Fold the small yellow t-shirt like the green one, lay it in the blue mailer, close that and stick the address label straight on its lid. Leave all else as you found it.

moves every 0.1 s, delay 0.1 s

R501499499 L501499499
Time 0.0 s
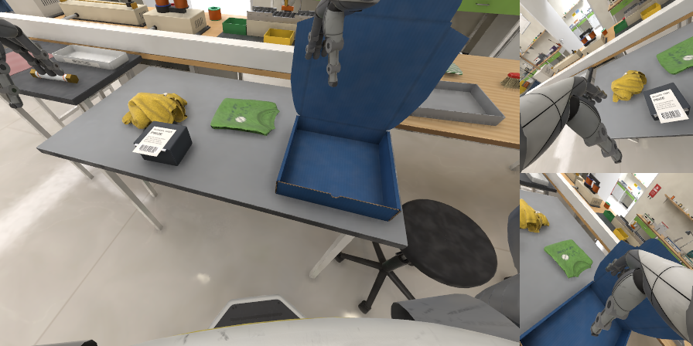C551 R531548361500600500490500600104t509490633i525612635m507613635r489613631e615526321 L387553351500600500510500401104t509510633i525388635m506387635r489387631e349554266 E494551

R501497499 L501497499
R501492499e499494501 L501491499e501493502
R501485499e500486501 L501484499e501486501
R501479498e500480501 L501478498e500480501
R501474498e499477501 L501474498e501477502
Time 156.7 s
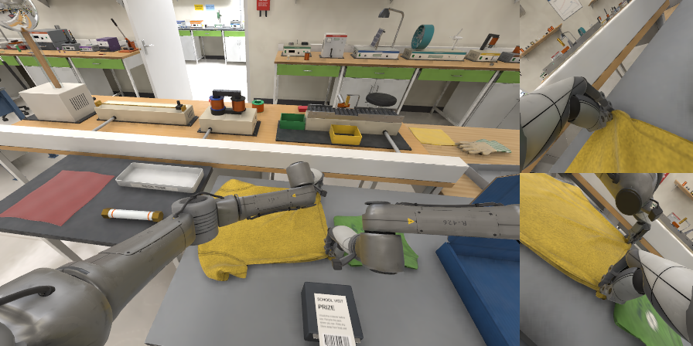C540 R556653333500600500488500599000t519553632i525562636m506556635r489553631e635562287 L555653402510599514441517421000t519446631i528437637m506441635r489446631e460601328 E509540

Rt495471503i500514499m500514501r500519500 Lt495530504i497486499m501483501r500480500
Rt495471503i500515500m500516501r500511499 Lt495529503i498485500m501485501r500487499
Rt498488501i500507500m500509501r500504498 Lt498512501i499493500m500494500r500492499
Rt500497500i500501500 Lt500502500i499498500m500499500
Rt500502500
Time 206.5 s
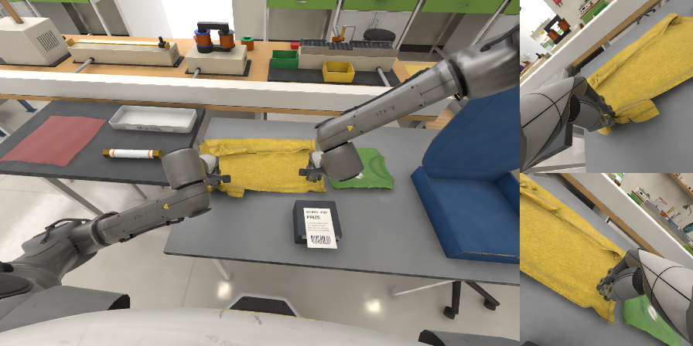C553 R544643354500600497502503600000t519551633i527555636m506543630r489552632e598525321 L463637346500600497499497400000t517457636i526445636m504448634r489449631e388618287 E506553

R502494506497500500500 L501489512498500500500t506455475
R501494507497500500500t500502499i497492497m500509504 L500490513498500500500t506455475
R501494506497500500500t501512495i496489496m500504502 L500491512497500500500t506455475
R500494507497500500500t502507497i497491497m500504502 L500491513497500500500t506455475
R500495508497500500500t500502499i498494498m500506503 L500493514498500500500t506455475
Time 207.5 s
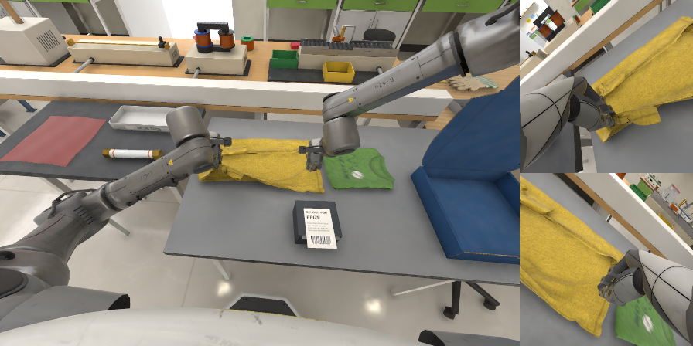C553 R545639363500599486502514599000t518548633i526558636m506549632r489556632e593518321 L463630361500599486499486401000t517457636i526445636m504449634r489449631e392611301 E506553

R500499508e503507501 L500500515498500500500t506455475
R500500508498500501500e505510501 L501500515498500500500t506455475
R501502507497500501500e501508502 L501501515497500500500t506455475
R501502507497500500500e498507503 L500503515497500500500t506455475
R501502507497500500500 L500504514498500500500t506455475
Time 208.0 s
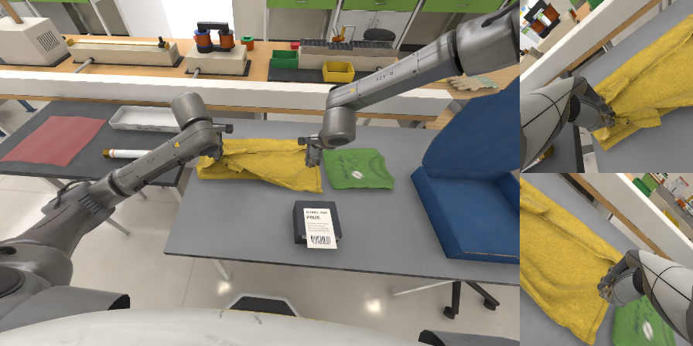C553 R545640367500598481502519598000t518548632i526557636m506551633r489556632e593519321 L463631370500598480499480402000t517457636i526445636m504448634r489449631e395608306 E506553

R500503507497500500500 L500505514498500500500t506455475
R500504507498500501500 L501507513498500500500t506455475
R500504507498500501500 L501508513498500500500t506455475
R501505506497500500500t500500499 L500509512497500500500t506455475
R501506505497500500500t500500499 L500510511497500500500t506455475
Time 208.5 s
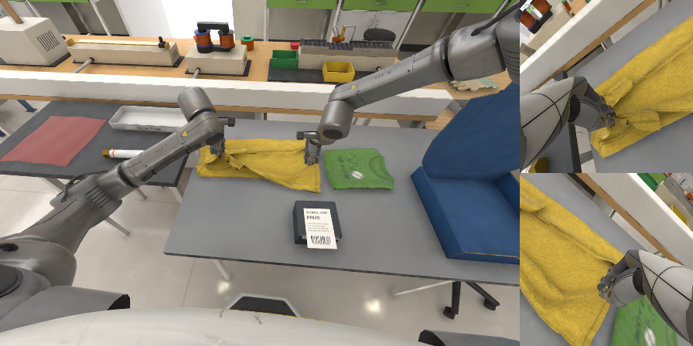C553 R545642371500597475502525597000t518547632i526557636m506552634r489556632e593523323 L464635378500597475498475403000t517457636i526445636m504448634r489449631e398607310 E506553

R500506505497500500500 L501511509498500500500t506455475
R500507504497500500500t500501500 L501512508498500500500t506455475
R500508503497500501500 L500513507497500501500t506455475
R500508502497500501500 L500513505497500500500t506455475
R501507501498500500500 L500512503498500500500t506455475
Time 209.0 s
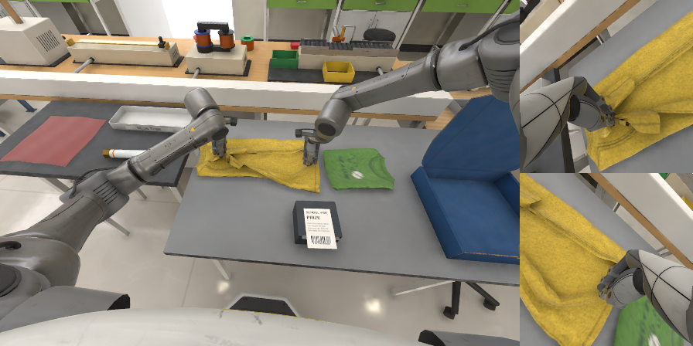C553 R545646374499595469502531595000t518546632i526556636m506554635r489556632e594530324 L464642383499595469499469405000t517457636i526445636m504448634r489449631e402606312 E506553

R501506500498500500500 L500511502498500500500t506455475
R500505500m500499500 L500508501t506455475
R500503500499500500500 L500505500499500500500t506455475
R500501499t504519494i496486495m500492498r500496500 L500502499t506455475
Rt507533484i494478490m500488495 L500500499t506455475
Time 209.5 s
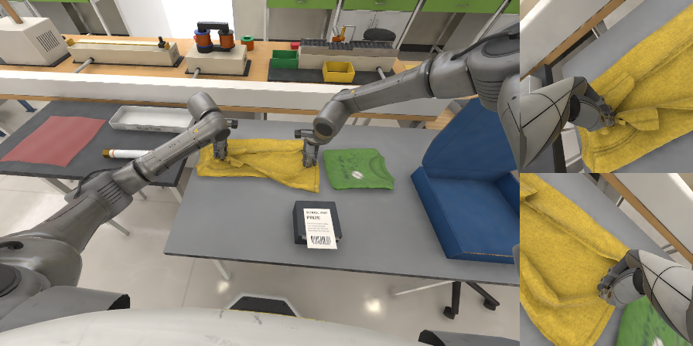C553 R545649375500594466502534594000t518546633i526556636m506553635r489556632e594535324 L464648384499594465498465406000t517457636i526445636m504448634r489449631e404607313 E506553

Rt508538479i492474487m499487493 Lt506455475
Rt508536479 Lt506455475
Ri492473486m497490494 Lt506455475
Lt506455475
Rt508536479 Lt506455475
Rt505537479 L499499499t506455475
Rt505537479 Lt506455475
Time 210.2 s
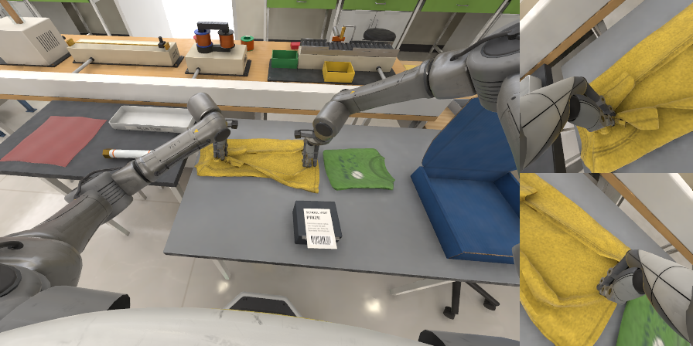C553 R545649375500594466502534594000t519551633i527555636m508550634r489552632e593535324 L463648384499594465498465406000t517457636i526445636m504448634r489449631e404607313 E506553

Rt505536479 Lt506455475
Rt505536478 Lt506455475
Rt505536478i492476489 Lt506455475
R500497498501500500500t503529483i492478490m498493495r500503500 Lt506455475
R500493497502500500500t499505495i497496497m499509499r500512501 Lt506455475
R500488496503500500500t496479501i500518501m500526503r500523502 Lt506455475
R500485494505500500500t495470502i499520499m499527502r500525501e499484498 Lt506455475
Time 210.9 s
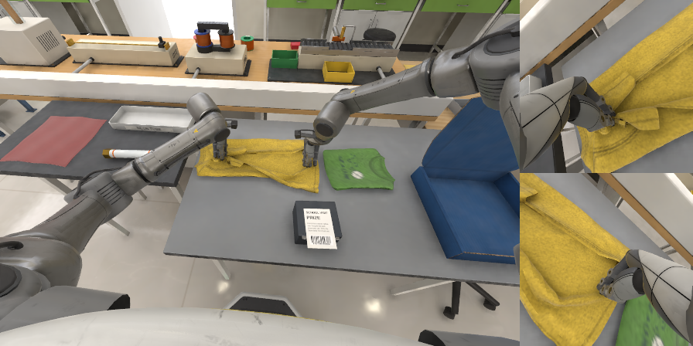C553 R545648374500594467502533594000t519552633i527557637m508551634r489555632e594533324 L463648384499594465498465406000t517457636i526445636m504448634r489449631e404607312 E506553

R500484492506500500500t495470503i499520499m501521502r500515499e498480497 Lt506455475
R500483491506499500500i498512499m499510499r500509498e497480497 Lt506455475
R500486489506500500500e498484497 Lt506455475
R500491487506501500500e501490497 Lt506455475
R500495485505501499500e505497497 Lt506455475
